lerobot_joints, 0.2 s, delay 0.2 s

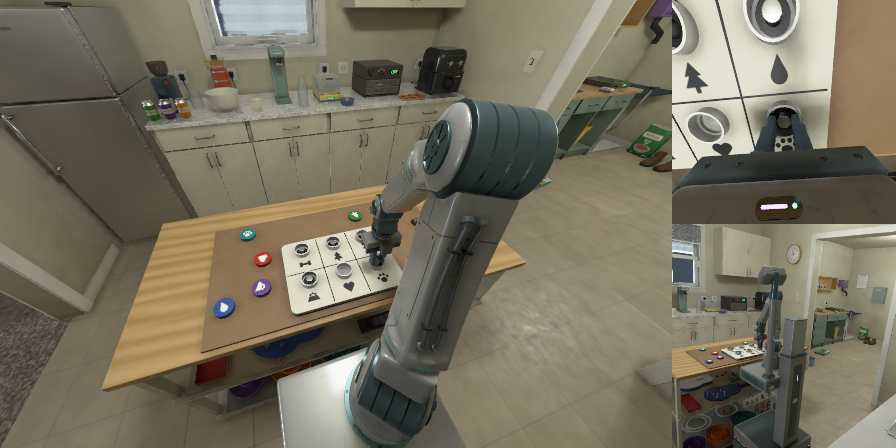R joints 46 17 25 130 -12 36 -11, 397 -145 53, -1 1 -100, -2 -100 -1, 21. Torso joints 415. Base. Camera 3 124 651, 69 -22 -69, -30 -95 0
{"j1.pos": 46.0, "j2.pos": 16.8, "j3.pos": 25.4, "j4.pos": 129.7, "j5.pos": -11.7, "j6.pos": 36.2, "j7.pos": -10.6, "grip.pos": 19, "t1.pos": 415.2, "forward.pos": 0.0, "left.pos": 0.0, "turn_left.pos": 0.0}

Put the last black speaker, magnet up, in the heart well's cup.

{"j1.pos": 50.7, "j2.pos": 20.5, "j3.pos": 26.6, "j4.pos": 119.9, "j5.pos": -13.0, "j6.pos": 43.0, "j7.pos": -14.8, "grip.pos": 19, "t1.pos": 414.9, "forward.pos": 0.0, "left.pos": 0.0, "turn_left.pos": 0.0}
